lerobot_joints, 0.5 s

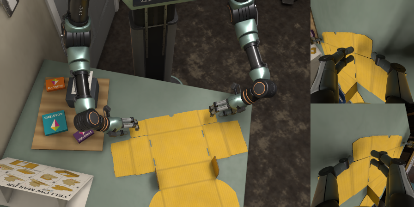R joints -8 15 86 53 -84 -102, 345 -190 41, -5 61 -79, -7 78 62, 40, tips 0 -30 146, 12 28 147, -12 28 147. L joints -8 13 87 51 -85 -101, 347 179 42, -6 -61 -79, 7 79 -61, 40, tips 0 30 146, 12 -28 147, -12 -28 147. Torso joints 881. Base. Camera 843 -203 1278, -43 10 -90, 20 98 1
{"right_j1.pos": -8.4, "right_j2.pos": 15.0, "right_j3.pos": 86.2, "right_j4.pos": 53.3, "right_j5.pos": -83.8, "right_j6.pos": -102.0, "right_grip.pos": 32, "right_thumb_x.pos": 0.0, "right_thumb_y.pos": -29.8, "right_thumb_z.pos": 145.8, "right_index_x.pos": 11.5, "right_index_y.pos": 27.6, "right_index_z.pos": 146.7, "right_middle_x.pos": -11.5, "right_middle_y.pos": 27.6, "right_middle_z.pos": 146.7, "left_j1.pos": -7.9, "left_j2.pos": 13.3, "left_j3.pos": 86.6, "left_j4.pos": 51.1, "left_j5.pos": -84.9, "left_j6.pos": -101.4, "left_grip.pos": 32, "left_thumb_x.pos": 0.0, "left_thumb_y.pos": 29.7, "left_thumb_z.pos": 145.9, "left_index_x.pos": 11.5, "left_index_y.pos": -27.7, "left_index_z.pos": 146.6, "left_middle_x.pos": -11.5, "left_middle_y.pos": -27.7, "left_middle_z.pos": 146.6, "t1.pos": 881.3, "forward.pos": 0.0, "left.pos": 0.0, "turn_left.pos": 0.0}

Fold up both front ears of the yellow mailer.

{"right_j1.pos": -7.8, "right_j2.pos": 12.2, "right_j3.pos": 84.6, "right_j4.pos": 50.4, "right_j5.pos": -83.2, "right_j6.pos": -102.8, "right_grip.pos": 32, "right_thumb_x.pos": 0.0, "right_thumb_y.pos": -30.0, "right_thumb_z.pos": 145.7, "right_index_x.pos": 11.5, "right_index_y.pos": 27.8, "right_index_z.pos": 147.1, "right_middle_x.pos": -11.5, "right_middle_y.pos": 27.8, "right_middle_z.pos": 147.1, "left_j1.pos": -7.4, "left_j2.pos": 10.5, "left_j3.pos": 85.0, "left_j4.pos": 48.4, "left_j5.pos": -84.2, "left_j6.pos": -102.6, "left_grip.pos": 32, "left_thumb_x.pos": 0.0, "left_thumb_y.pos": 29.9, "left_thumb_z.pos": 145.8, "left_index_x.pos": 11.5, "left_index_y.pos": -27.8, "left_index_z.pos": 147.3, "left_middle_x.pos": -11.5, "left_middle_y.pos": -27.8, "left_middle_z.pos": 147.3, "t1.pos": 881.2, "forward.pos": 0.2, "left.pos": 0.0, "turn_left.pos": 0.0}
